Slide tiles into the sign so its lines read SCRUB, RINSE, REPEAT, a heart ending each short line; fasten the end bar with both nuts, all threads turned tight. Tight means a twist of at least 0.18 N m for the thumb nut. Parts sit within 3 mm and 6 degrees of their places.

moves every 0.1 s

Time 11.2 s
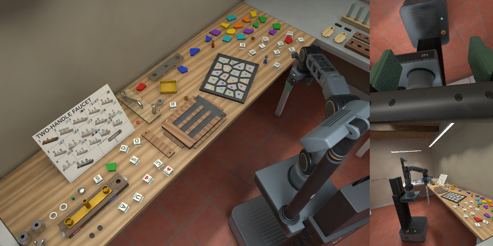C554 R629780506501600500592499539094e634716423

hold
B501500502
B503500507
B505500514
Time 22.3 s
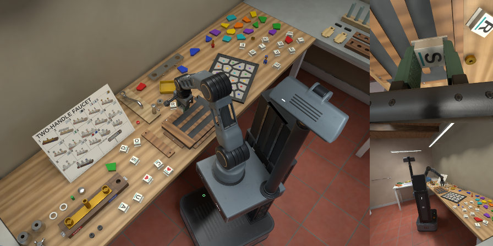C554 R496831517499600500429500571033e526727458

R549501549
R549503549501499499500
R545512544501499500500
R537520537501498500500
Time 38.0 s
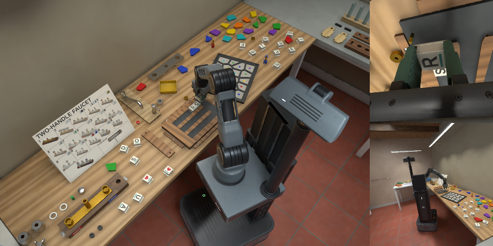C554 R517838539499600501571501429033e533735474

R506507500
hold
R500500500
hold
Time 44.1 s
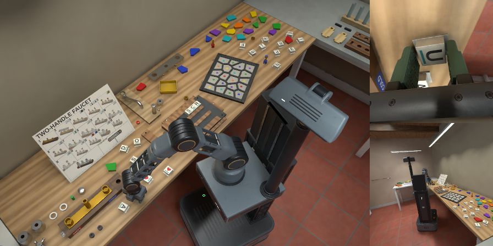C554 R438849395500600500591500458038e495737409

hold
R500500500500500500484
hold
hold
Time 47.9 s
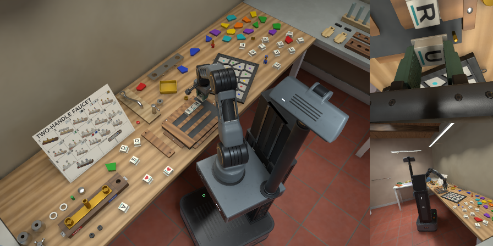C554 R520839540500600500428500569033e534736475

hold
hold
R499500500500499500500
hold
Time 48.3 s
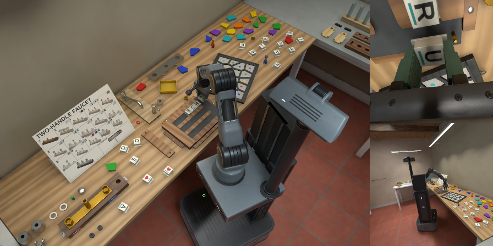C554 R520840540500600500427500568033e534737475

hold
R500510499500501499500
R499519498
R499519498
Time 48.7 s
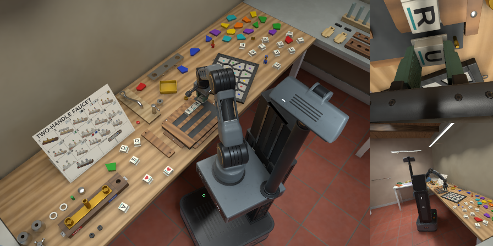C554 R520844540501600500427501568033e534738477

R499513498
R498507497
R495502495
R490502489
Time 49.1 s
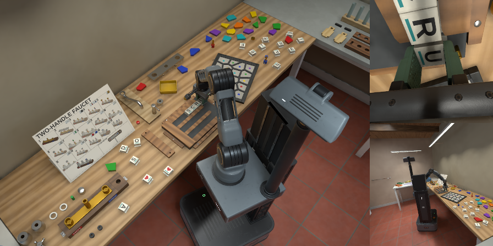C554 R519847539501600500427500568033e533739478

R486502483
R485501482
R487500485499500500512
R492500491
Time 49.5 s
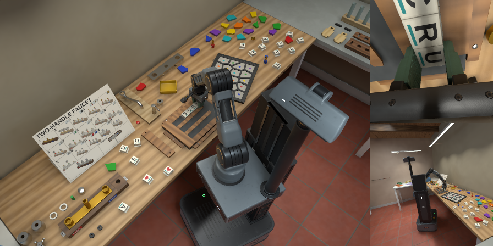C554 R513847533501600500427501568033e530737475

R497500497
hold
hold
hold
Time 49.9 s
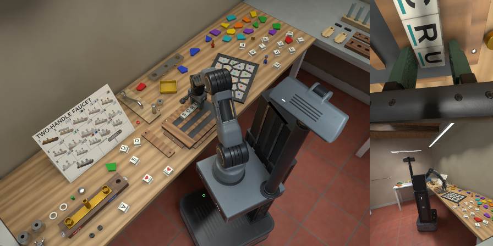C554 R512847532501600499427501568045e530737474

hold
hold
R500494500
R501486501500501500500
R505475506500508500500
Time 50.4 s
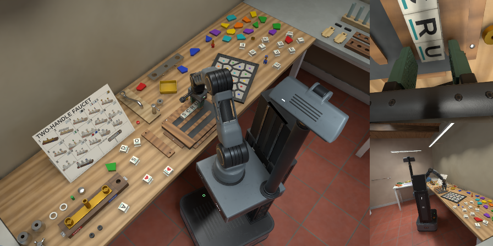C554 R513843532501600499428501569045e530736473

R511469514500516500500
R520474525500522500500
R527484534500525500500
R530493537500525500500
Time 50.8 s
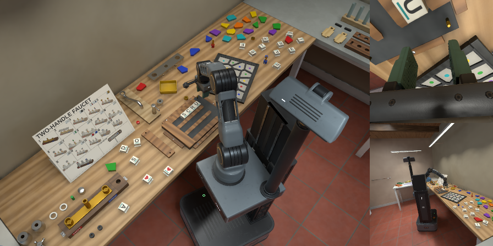C554 R522834544500600499454501589045e535735474

R528498535500523500500
R520500525500516500500
R512500515501510500500
R506500507501505500500
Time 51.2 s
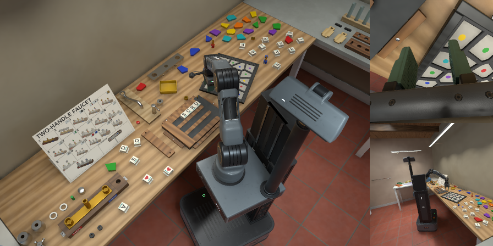C554 R530833553500600500475500597045e539740480

R502500502
hold
hold
hold
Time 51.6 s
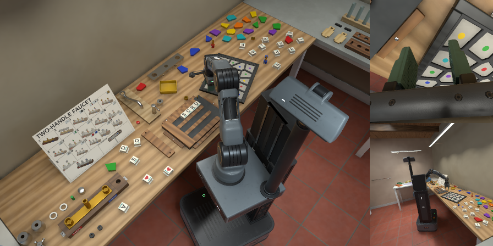C554 R530833553500600500475500597045e539740480

B494500507
B484500519
B472499534
R500500501 B461498547
